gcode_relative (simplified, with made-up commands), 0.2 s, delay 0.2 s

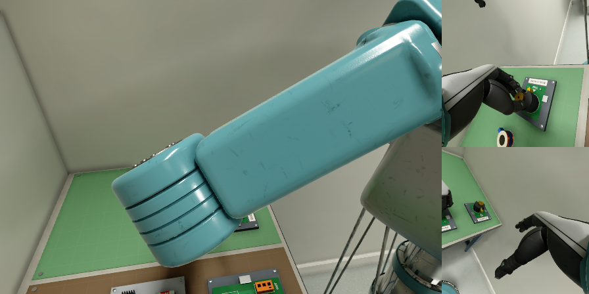R 346 26 1081, 0 0 -100, 100 0 0, 96, tips 15 -12 123, 21 106 124, 4 106 125. L 372 270 921, 0 0 -100, -48 88 0, 16, tips 16 -28 124, 25 -59 126, 7 -60 126. Base. Camera -52 566 1434, 69 -45 -56, -56 -83 -1

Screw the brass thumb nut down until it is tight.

T2 G91 G1 X-0.4 Y-0.1 Z0.0 A-0.1 B-0.4 C-22.2 S1.3
